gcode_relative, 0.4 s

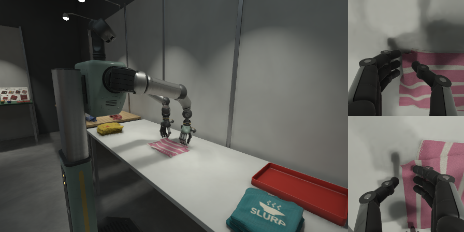R 641 -105 38, -1 0 -100, -100 -5 0, 28, tips 0 -23 145, 23 22 147, 0 22 146, -23 22 147. L 622 125 37, 0 0 -100, 0 -100 0, 22, tips 0 21 145, 23 -19 146, 0 -19 146, -23 -19 146. Base. Camera -274 -970 533, 65 72 -22, 74 -67 1

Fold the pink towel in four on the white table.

T1 G91 G1 X-1.1 Y-0.2 Z-10.9 A0.0 B0.0 C0.0 S27.7
T2 G91 G1 X-0.4 Y0.9 Z-11.3 A0.0 B0.0 C0.0 S21.6
